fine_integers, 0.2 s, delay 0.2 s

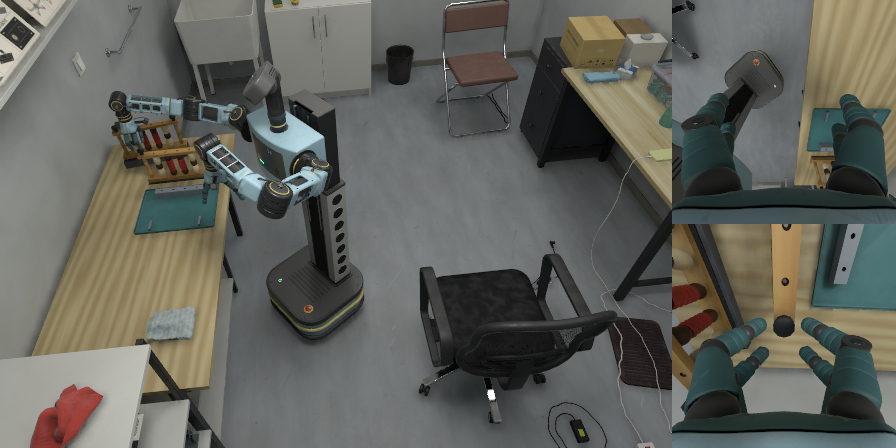R 409 -665 1001, 0 0 -100, 55 84 0, 35, tips 19 -26 131, 19 26 131, -19 26 131, -19 -26 131. L 349 37 1126, 0 0 -100, 81 -59 0, 112, tips 19 66 131, 19 -66 131, -19 -66 131, -19 66 131. Base. Camera 784 1250 2262, -41 -54 -74, -76 65 -5
40882,-66529,100054,8985,30061,9,3481,1865,-2550,13097,1857,2551,13118,-1857,2585,13123,-1857,-2577,13102,34868,3677,112616,27986,14246,-22,11170,1855,6609,13105,1857,-6607,13105,-1857,-6607,13104,-1857,6614,13101,0,0,0

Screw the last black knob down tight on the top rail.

40850,-66590,97819,8994,30065,6,3479,1902,-2573,13098,1857,2543,13120,-1857,2626,13169,-1857,-2624,13088,34888,3645,112612,27989,14247,-17,11170,1855,6610,13104,1857,-6607,13105,-1857,-6607,13104,-1857,6614,13101,1,-1,0
